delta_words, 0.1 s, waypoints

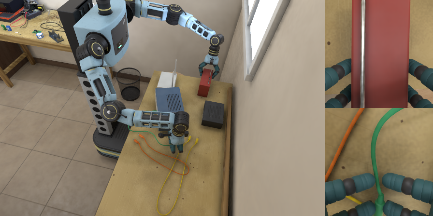R 77 936 533, -9 100 3, -16 -4 99, 6, tips 19 -11 109, 19 11 109, -19 12 109, -19 -11 109. L 302 867 1003, -12 95 -28, -96 -3 28, 55, tips 19 37 127, 19 -35 126, -19 -35 126, -19 36 126. Base. Camera 946, 2 77 64, 100 -2 0

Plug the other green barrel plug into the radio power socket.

R right 6 near 7 tipnear 1 cw 13 tipleft 2 close 1t500500500i500500500m500497498r500503498 L down 3 near 1 tipaway 0 close 14t500478495i500534488m500535487r500465488 B500501500
